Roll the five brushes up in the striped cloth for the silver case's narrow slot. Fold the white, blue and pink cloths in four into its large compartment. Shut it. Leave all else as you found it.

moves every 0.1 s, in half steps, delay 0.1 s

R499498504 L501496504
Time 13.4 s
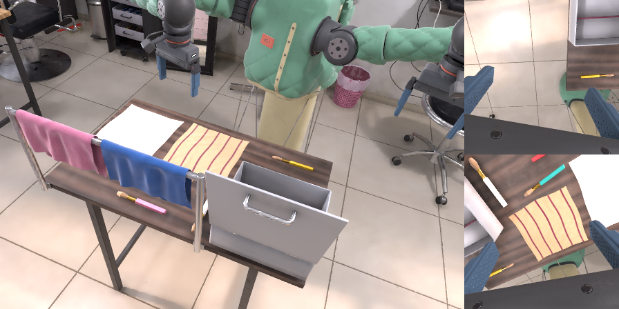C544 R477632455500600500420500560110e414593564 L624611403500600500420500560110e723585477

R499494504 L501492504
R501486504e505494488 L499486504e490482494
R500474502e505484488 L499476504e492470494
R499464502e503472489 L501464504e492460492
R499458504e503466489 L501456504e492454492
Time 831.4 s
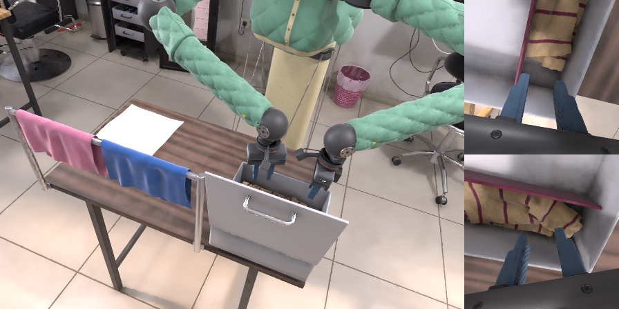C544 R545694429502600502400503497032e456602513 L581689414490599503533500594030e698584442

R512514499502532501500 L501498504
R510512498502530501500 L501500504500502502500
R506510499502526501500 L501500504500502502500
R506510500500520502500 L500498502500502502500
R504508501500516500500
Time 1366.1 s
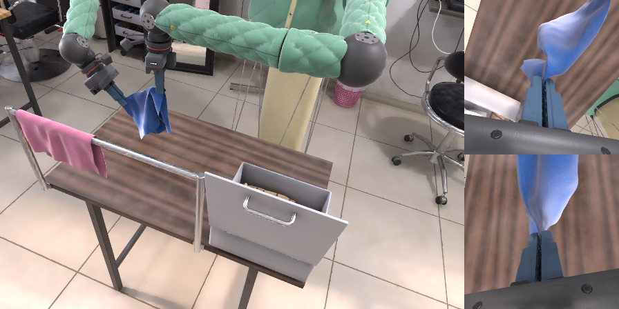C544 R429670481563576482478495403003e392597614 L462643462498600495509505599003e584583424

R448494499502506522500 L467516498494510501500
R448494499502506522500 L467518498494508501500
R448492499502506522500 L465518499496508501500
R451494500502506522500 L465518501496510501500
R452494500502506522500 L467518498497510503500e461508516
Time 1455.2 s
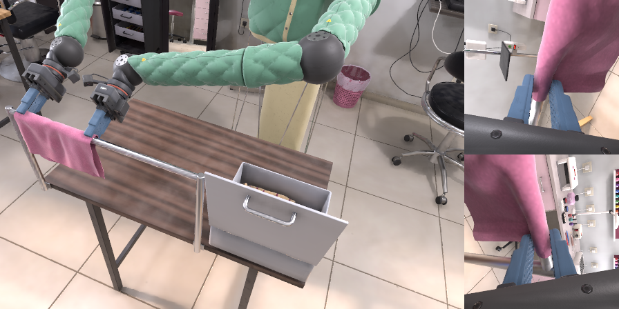C544 R379647428468542415485409461021e394591599 L427647410468542415515591540021e564587432

R505492505
R505492505 L505494505
R505492505 L505494503500500500497
R505492505
L502496501500500500497
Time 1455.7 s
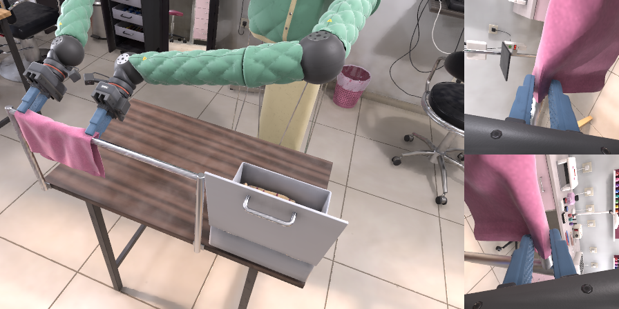C544 R379647429468542415485409461020e394591600 L427646411468542415515591540018e565587432

R504494501500500500497 L502496501
R504494501 L504496501500500500497
L504496501
R502494501500500500497 L504496501500500500497
hold
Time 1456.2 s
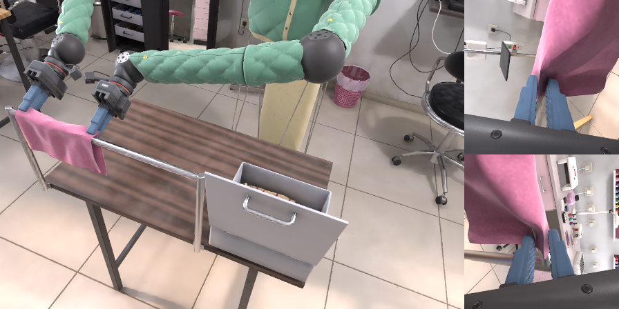C544 R379646430468542415485409461017e394590600 L427646412468543415515590540012e565587432

R504496499498500500497 L504496499498500500497
L502496501
R504498499500500502497
hold
R501500498500500500497
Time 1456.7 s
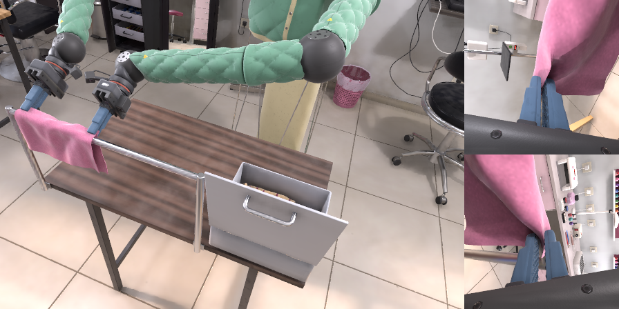C544 R379645431468542415485409461009e394590601 L427646413468542415515591540004e564587432

L503498497500500500507
hold
hold
hold
hold
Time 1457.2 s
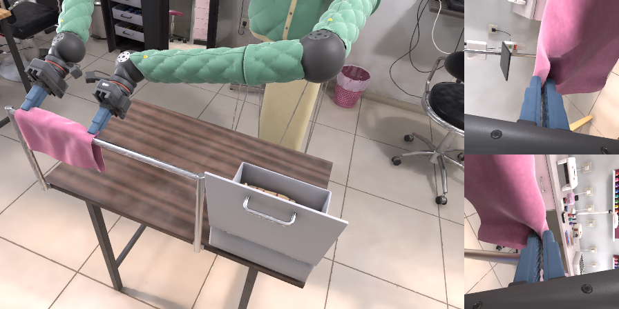C544 R379645431468542415485409461005e394590601 L427646413468543415515591540005e564587432

hold
hold
hold
hold
hold
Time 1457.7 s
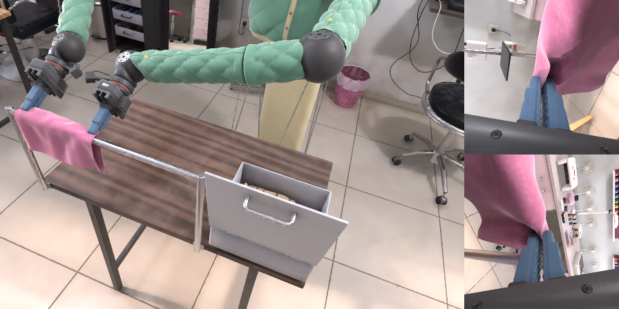C544 R380645431468542415485409461005e394590601 L427646413468543415515591540005e564587432

hold
hold
hold
hold
hold
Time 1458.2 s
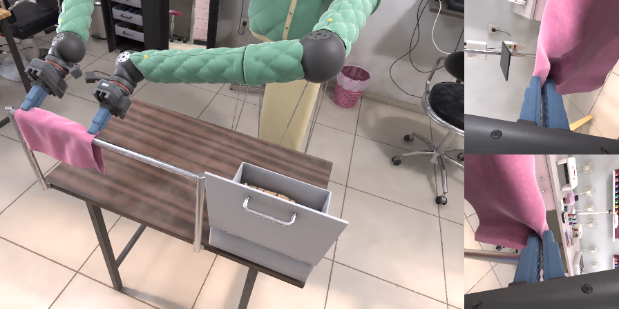C544 R380645431468542415485409461005e394590601 L427646413468543415515591540005e564587432

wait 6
R501500498 L504496499
R502498500 L504496501
R502498501 L505494503
R505498503 L505494503
R505496503 L505492505
R505496505500500500497 L505492505
R504496507 L505492505500500500506
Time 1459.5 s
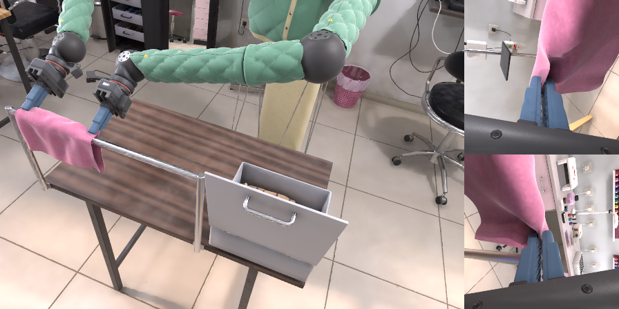C544 R380645431468542415485409461004e394589602 L428645413468543415515591540004e565586432

R504496507 L505494505
L505496505
R505496503 L505496505
R505496503
R505496503500500500506 L503496503
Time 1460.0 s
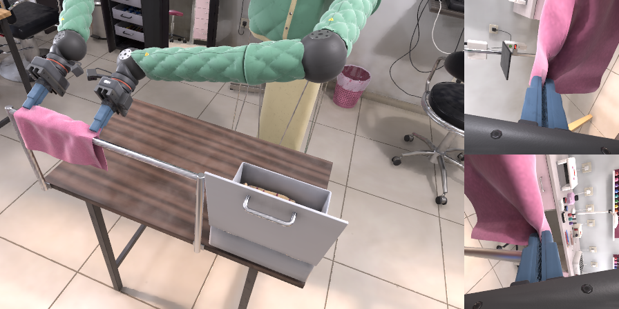C544 R380645432468542415485409461003e393589603 L428645414468543415515591540003e565586432

L503496503
hold
hold
hold
hold
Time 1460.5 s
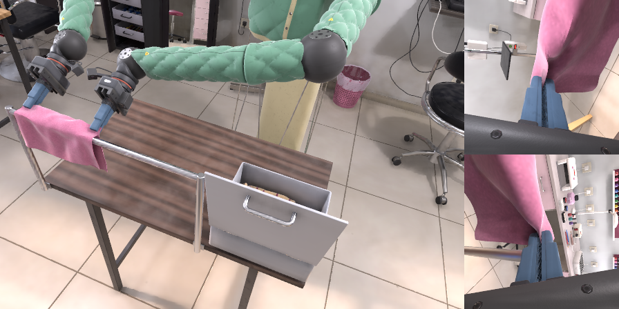C544 R380644433468542415485409461003e393589603 L428644415468543415515590540003e565586432

hold
hold
hold
hold
hold
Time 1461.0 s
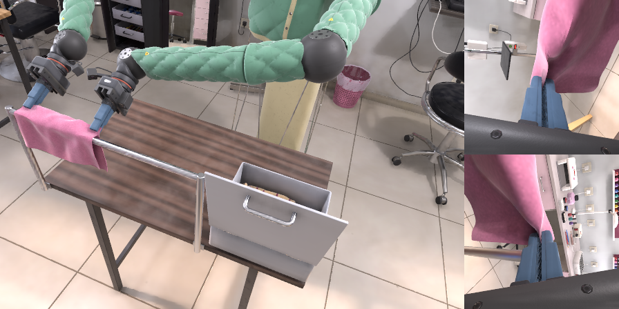C544 R380644433468542415485409461003e393589603 L428644415468543415515590540003e565586432

hold
hold
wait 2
R502494501 L504494501502500500500
R502490501504500499500 L504492501504500499500
R504488501506500499500 L502488500504500499500
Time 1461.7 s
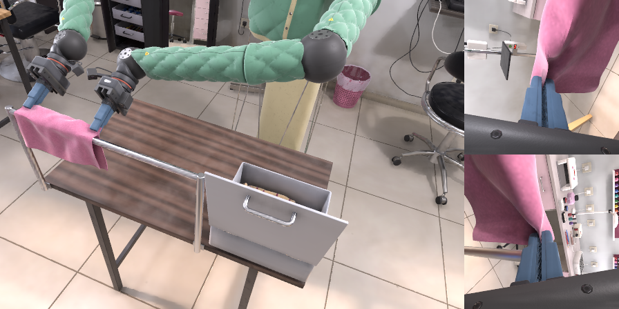C544 R380644433468542415485409461003e393589603 L428644415468543415515590540003e565586432

R504486499506500499500 L502488501506500499500
R504488501508500498500 L504486501508500498500
R502484501508500498500 L504486501508500498500
R504484501509500496500 L504486501508500498500e489496505
R504484501509500496500 L502484501510500498500
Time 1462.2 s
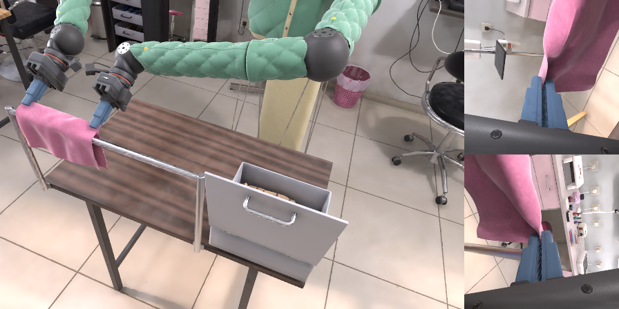C544 R380642433469548418483412456003e393582602 L429642415469548418517588545003e566585431

R504482501512500497500e509454461 L502482501511500495500
R503482503512500497500e510448465 L502482501511500495500
R504478501511500495500e510454460 L504480501511500495500
R505480503513500495500 L505478503514500497500
R504476501515500494500 L503476503514500497500
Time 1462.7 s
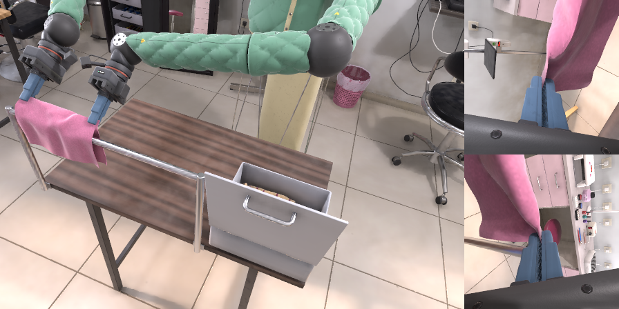C544 R380638433471556422480417448003e394570598 L428638415471557423520582553003e567581431

R503476503515500494500 L503478503513500495500
R505474503516500496500 L505476503515500494500
R505474505516500496500e515462463 L505474503515500494500
R505472505517500494500 L505472503515500494500
R505472505517500494500 L505472503515500494500
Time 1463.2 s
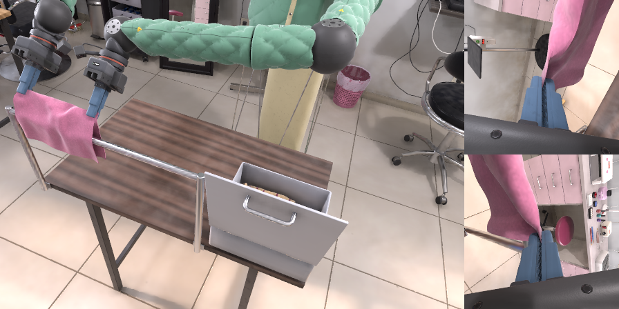C544 R380633433474567430476425438003e397557594 L429633416474568431524574563003e568578431

R505474503517500494500 L505472503515500494500
R505474505517500494500 L503472503515500494500
R505472505517500494500e513490464 L503472503517500494500
R505470505515500494500 L505472503517500494500
R507470504516500496500 L505472505515500494500
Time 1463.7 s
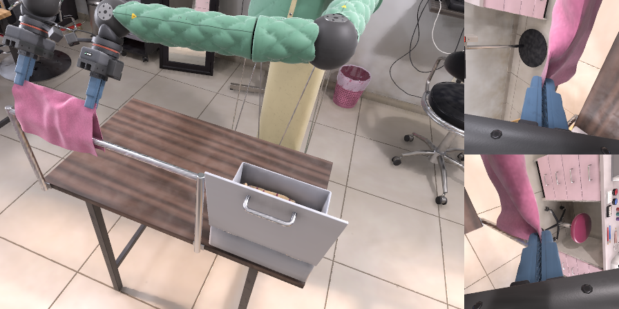C544 R380626434478578441472437427003e399550591 L429626416478578441528563573003e567576431

R505472505517500496500 L505472505515500494500
R505470505517500494500 L505472505515500494500e478496510
R505470503515500494500 L505470505516500496500e476494510
R505466505515500494500 L503468505516500496500
R506468507517500494500 L506470507517500494500
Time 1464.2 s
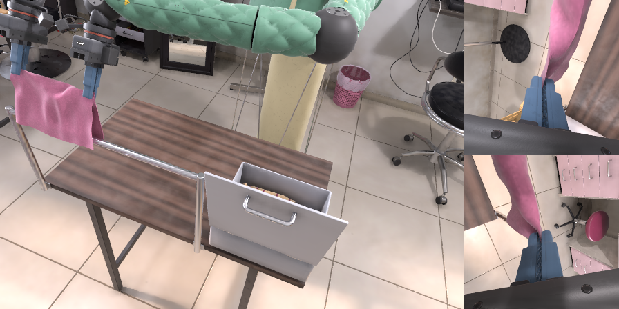C544 R381619435483586453470450419003e401544587 L429619417482586453530550581003e566572431

R506456507515500494500 L504456507517500494500
R509460510515500494500e516494457 L508458508515500494500
R509460512515500494500 L509460512515500494500
R510462514517500496500 L510464514515500494500
R508474516517500496500 L508476516515500494500
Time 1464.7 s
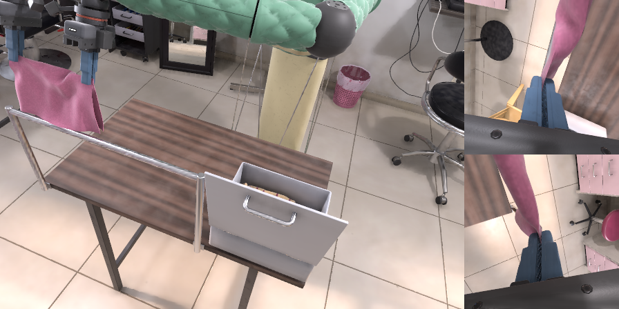C544 R382610437488593465467463413003e404541583 L430610419487593466533536587003e564569432

R509486520515502494500 L509486520515500494500
R511494534511502495500 L511496534513500495500
R512500548510500498500 L512498548510500498500
R510500553508500498500e496506507 L511500553508500498500e481510507
R508500547507500496500e497508503 L510500547507500496500
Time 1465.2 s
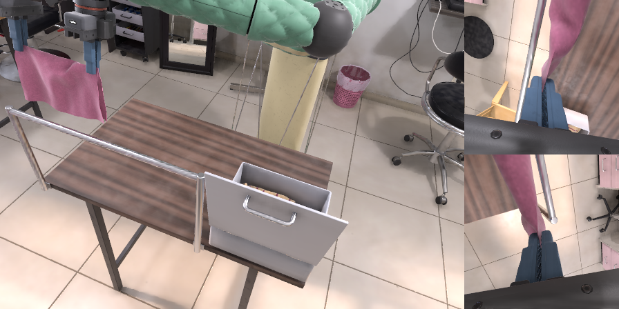C544 R383607443491597476465475410003e404539585 L431608425491597477534524591003e563570433

R509498527 L507500527
hold
hold
hold
R502496501 L502496501
